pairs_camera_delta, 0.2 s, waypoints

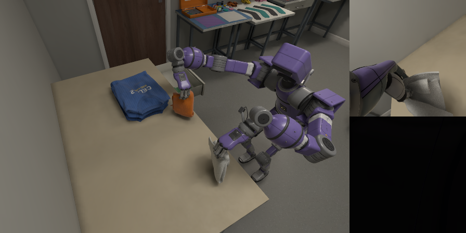R 52 -117 1114, -4 65 76, 40 70 -59, 7, tips 17 37 124, 21 61 126, 4 58 125, -13 53 122. L 194 154 850, -17 73 66, 87 -21 46, 8, tips 16 -38 123, 21 -62 124, 4 -61 125, -13 -58 122. Base. Camera 1697, 2 -69 -73

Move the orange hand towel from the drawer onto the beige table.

R: position x=+0 y=+0 z=+0 rotation rx=+0.0 ry=+0.0 rz=-0.1 grip=-7 thumb thumb_x=+0 thumb_y=+19 thumb_z=-8 index index_x=-1 index_y=-13 index_z=-4 middle middle_x=+0 middle_y=-6 middle_z=-2 ring ring_x=+0 ring_y=+0 ring_z=+0 | L: position x=+0 y=-1 z=+0 rotation rx=+0.2 ry=+0.2 rz=-0.1 grip=-8 thumb thumb_x=+1 thumb_y=-12 thumb_z=-4 index index_x=+0 index_y=+8 index_z=-2 middle middle_x=+0 middle_y=+2 middle_z=-1 ring ring_x=+0 ring_y=+0 ring_z=+0 | base forward=+22 left=+0 turn_left=-0.2
